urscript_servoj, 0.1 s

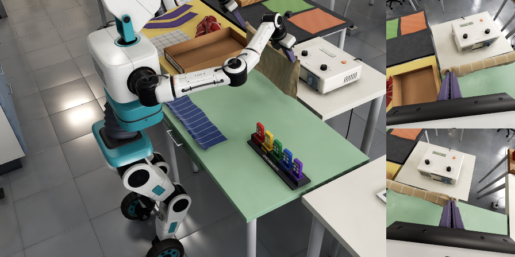R joints 94 22 -78 56 -107 76 -155, 727 -177 1026, 49 7 -87, 14 -99 0, 3. L joints 92 27 -73 56 71 -77 20, 729 224 1027, 49 -7 -87, -14 -99 0, 2. Torso joints 339. Base. Camera -290 -1417 1999, 29 70 -65, 89 -45 -9
servoj([1.6338, 0.3856, -1.3641, 0.9697, -1.8749, 1.3181, -2.6967]) # right
rq_move(250) # right
servoj([1.5983, 0.4628, -1.2808, 0.9691, 1.2432, -1.3388, 0.3488]) # left
rq_move(251) # left
set_torso([0.339])
set_base([0.000, 0.000, 0.0000])

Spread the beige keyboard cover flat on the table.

servoj([1.6343, 0.3858, -1.3647, 0.9701, -1.8761, 1.3191, -2.6964]) # right
rq_move(247) # right
servoj([1.5987, 0.4630, -1.2816, 0.9699, 1.2412, -1.3395, 0.3511]) # left
rq_move(255) # left
set_base([0.000, 0.000, -0.0002])
